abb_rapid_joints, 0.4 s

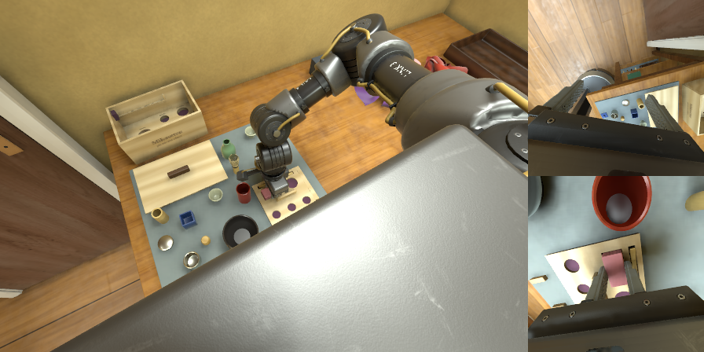R joints 72 30 -117 111 -61 -27 -98, 374 -214 35, 0 0 -100, 100 -6 0, 30. L joints 125 55 -128 128 -71 11 -144, 411 371 318, 0 0 -100, 84 -54 0, 110. Torso joints 861. Base. Head -30 62. Camera 106 -32 738, 41 -23 -88, -50 -87 0
T_ROB_R: MoveAbsJ [72.1,29.6,-117.5,111.2,-60.6,-27.0,-98.1], vmax, fine, tool0;
T_ROB_R: g_MoveTo 30.2;
T_ROB_L: MoveAbsJ [125.4,54.6,-128.3,128.0,-71.4,10.5,-144.4], vmax, fine, tool0;
T_ROB_L: g_MoveTo 110.0;
Set_torso [861.2];
Set_base [0.0,0.0,0.0];
Set_head [-29.9,62.0];

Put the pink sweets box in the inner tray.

T_ROB_R: MoveAbsJ [72.0,29.8,-117.5,111.2,-60.3,-27.1,-98.5], vmax, fine, tool0;
T_ROB_R: g_MoveTo 45.2;
